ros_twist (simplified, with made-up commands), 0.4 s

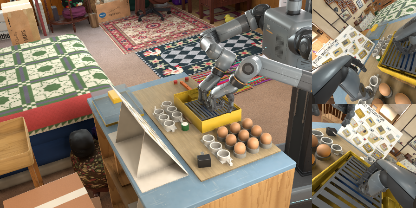R 500 119 856, 0 5 -100, 98 20 1, 3, tips 17 36 124, 24 55 125, 6 55 125, -14 43 57. L 520 317 944, 0 0 -100, -95 32 0, 33, tips 17 -12 124, 27 -80 125, 6 -43 74, -13 -40 66. Base. Camera 950 1445 1704, -13 -85 -51, -98 20 -9

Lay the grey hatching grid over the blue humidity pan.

right_twist: {linear: {x: -0.001, y: 0.004, z: -0.021}, angular: {x: -0.06, y: -0.02, z: 0.00}}
right_gripper: {position: 0.000}
right_thumb: {thumb_x: 0.000, thumb_y: 0.000, thumb_z: 0.000}
right_index: {index_x: 0.000, index_y: 0.000, index_z: 0.000}
right_middle: {middle_x: 0.000, middle_y: 0.000, middle_z: 0.000}
right_ring: {ring_x: 0.000, ring_y: 0.000, ring_z: 0.000}
left_twist: {linear: {x: 0.000, y: 0.000, z: 0.000}, angular: {x: 0.00, y: 0.00, z: 0.00}}
left_gripper: {position: 0.034}
left_thumb: {thumb_x: 0.000, thumb_y: 0.000, thumb_z: 0.000}
left_index: {index_x: 0.000, index_y: 0.000, index_z: 0.000}
left_middle: {middle_x: 0.000, middle_y: 0.000, middle_z: 0.000}
left_ring: {ring_x: 0.000, ring_y: 0.000, ring_z: 0.000}
cmd_vel: {linear: {x: 0.000, y: 0.000}, angular: {z: 0.000}}
